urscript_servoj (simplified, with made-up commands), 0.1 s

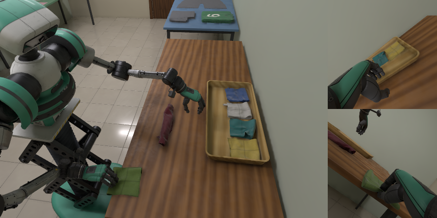R joints 21 64 -91 123 -64 -70 117, 324 -169 796, 60 6 -80, 79 7 61, 0, tips 13 37 125, 17 51 126, 4 51 126, -13 47 121, -28 49 110. L joints 49 25 -37 82 23 -72 31, 644 174 935, 7 0 -100, -100 -2 -7, 39, tips 15 -20 124, 21 -74 125, 4 -74 125, -12 -75 122, -28 -77 109. Torso joints 301. Base. Camera 657 -659 1680, -14 74 -66, 99 16 -3
right: servoj([0.3621, 1.1172, -1.5875, 2.1513, -1.1253, -1.2225, 2.0337])
right: rq_move(255)
right: set_thumb([0.013, 0.037, 0.125])
right: set_index([0.017, 0.051, 0.126])
right: set_middle([0.004, 0.051, 0.126])
right: set_ring([-0.013, 0.047, 0.121])
right: set_little([-0.028, 0.049, 0.110])
left: servoj([0.8563, 0.4384, -0.6409, 1.4290, 0.4090, -1.2498, 0.5451])
left: rq_move(151)
left: set_thumb([0.015, -0.020, 0.124])
left: set_index([0.021, -0.074, 0.125])
left: set_middle([0.004, -0.074, 0.125])
left: set_ring([-0.012, -0.075, 0.122])
left: set_little([-0.028, -0.077, 0.109])
set_torso([0.301])
set_base([0.000, 0.000, 0.0000])

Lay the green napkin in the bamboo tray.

right: servoj([0.3747, 1.1473, -1.5741, 2.2067, -1.0577, -1.2026, 1.9860])
right: set_thumb([0.017, 0.062, 0.116])
right: set_index([0.019, 0.036, 0.120])
right: set_middle([0.005, 0.044, 0.123])
right: set_ring([-0.013, 0.048, 0.121])
left: servoj([0.8562, 0.4388, -0.6407, 1.4298, 0.4090, -1.2502, 0.5452])
left: set_ring([-0.012, -0.074, 0.122])
left: set_little([-0.028, -0.076, 0.109])
